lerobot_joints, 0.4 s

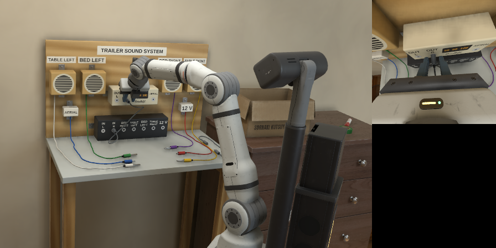R joints 19 17 80 -25 44 37, 668 -278 187, 50 -48 -72, -70 -72 -1, 26. Torso joints 255. Base. Camera -257 1293 686, 37 -88 -31, -91 -41 9
{"j1.pos": 18.9, "j2.pos": 16.9, "j3.pos": 80.5, "j4.pos": -25.1, "j5.pos": 44.0, "j6.pos": 37.4, "grip.pos": 24, "t1.pos": 254.9, "forward.pos": 0.0, "left.pos": 0.0, "turn_left.pos": 0.0}

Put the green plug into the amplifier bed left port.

{"j1.pos": 17.4, "j2.pos": 13.4, "j3.pos": 83.9, "j4.pos": -26.9, "j5.pos": 45.2, "j6.pos": 40.5, "grip.pos": 24, "t1.pos": 255.0, "forward.pos": 0.1, "left.pos": 0.0, "turn_left.pos": 0.0}
